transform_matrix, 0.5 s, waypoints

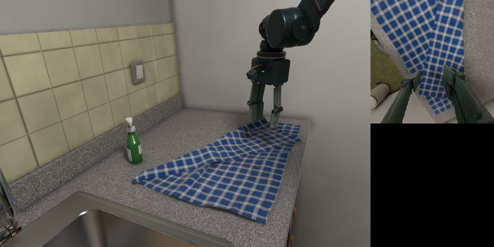R 643 -276 120, 6 1 -100, 100 -4 6, 67. Camera 89 419 454, 78 -50 -36, -56 -82 -8
matrix: 0.035 0.997 0.062 0.643 0.999 -0.036 0.011 -0.276 0.013 0.061 -0.998 0.120; gripper: 0.067

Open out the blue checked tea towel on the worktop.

matrix: 0.259 0.966 0.002 0.603 0.966 -0.259 -0.002 -0.385 -0.002 0.003 -1.000 0.100; gripper: 0.080
